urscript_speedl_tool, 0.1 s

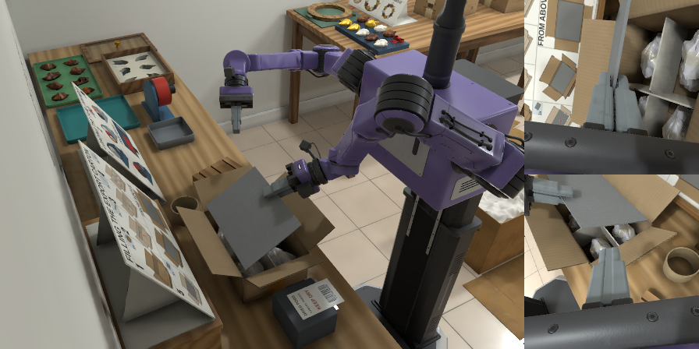R -69 748 1144, 2 54 -84, -100 0 -2, 0. L 21 813 936, -88 47 -6, 44 87 22, 6. Base. Camera 1013, 0 62 78, 100 0 0

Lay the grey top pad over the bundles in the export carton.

speedl(in_tool([0.000, 0.000, 0.000, 0.00, 0.00, 0.00]), a=5) # right
rq_move(255) # right
speedl(in_tool([-0.020, 0.046, 0.038, 0.00, 0.00, 0.00]), a=5) # left
rq_move(245) # left
set_base([0.000, 0.000, 0.00])
